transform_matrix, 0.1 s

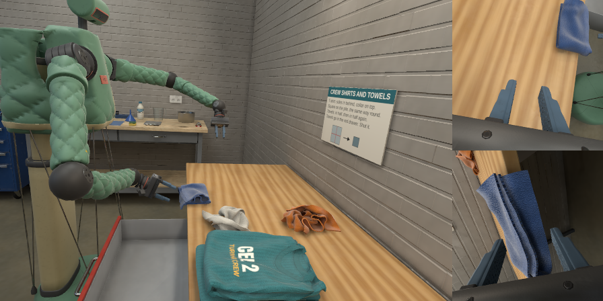R 484 -161 822, 91 1 -41, -41 0 -91, 63. L 768 184 1058, 2 -57 -82, -100 -3 0, 32. Base. Camera 542 -1461 1387, 16 96 -24, 99 -14 7
right matrix: 0.004 -0.414 0.910 0.484 -1.000 0.001 0.005 -0.161 -0.003 -0.910 -0.414 0.822; gripper: 0.063
left matrix: 0.030 -0.999 0.017 0.768 -0.824 -0.034 -0.566 0.184 0.566 0.004 -0.824 1.058; gripper: 0.032
base: 0.000 0.000 0.000

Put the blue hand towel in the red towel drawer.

right matrix: -0.005 -0.408 0.913 0.484 -1.000 0.001 -0.005 -0.150 0.001 -0.913 -0.408 0.821; gripper: 0.068
left matrix: 0.000 -1.000 0.002 0.770 -0.812 -0.001 -0.584 0.194 0.584 -0.001 -0.812 1.058
